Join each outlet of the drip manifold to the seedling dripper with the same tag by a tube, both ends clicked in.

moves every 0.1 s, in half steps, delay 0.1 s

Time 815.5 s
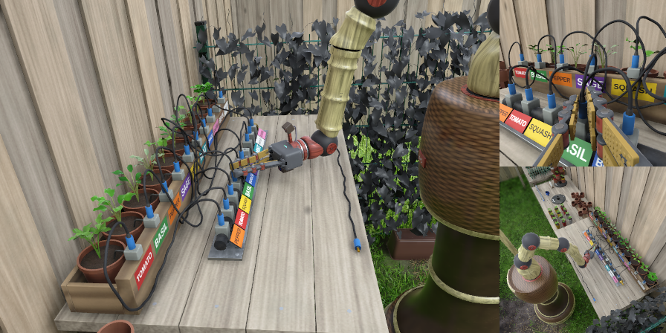C527 R480622493410504457457499590012e574519514

R504492500
R504494500500500500500
hold
hold
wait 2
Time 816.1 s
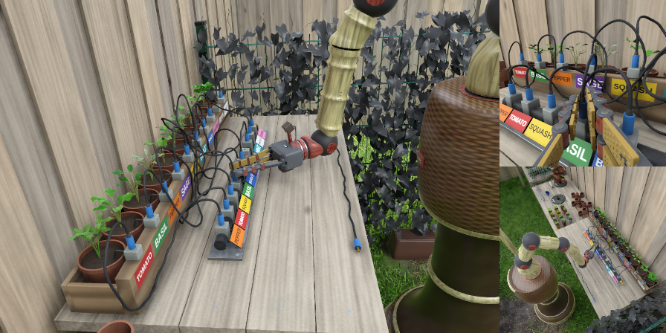C527 R480622493410505458457498591012e574519514

hold
hold
R504496500500500500510
hold
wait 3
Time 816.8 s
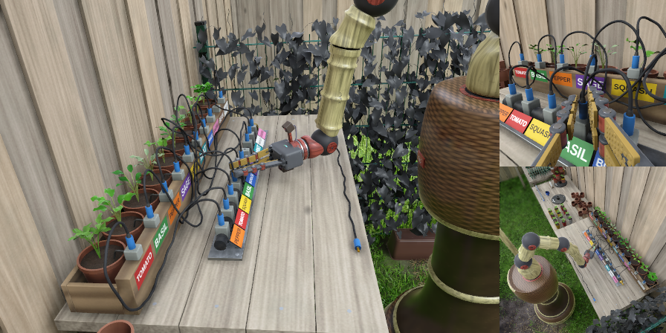C527 R481621493410505458458498591023e574518514

hold
R504496502
R510492505
R521484509
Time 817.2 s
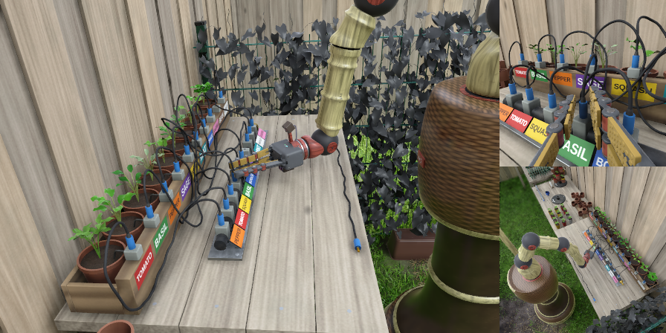C527 R481621493410505458457498591022e574518515

R539472519
R554460530502498494500
R565450547507492484500
R570448561514486469500
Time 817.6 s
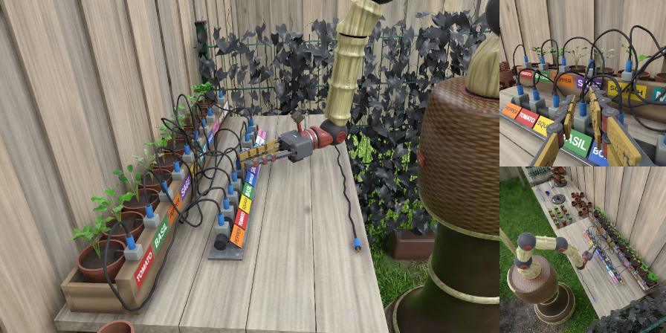C527 R491614499411511456456499590022e581507520

R571456575525482454500
R569464583534478442500
R564472587538476438500
R558478586542474439500
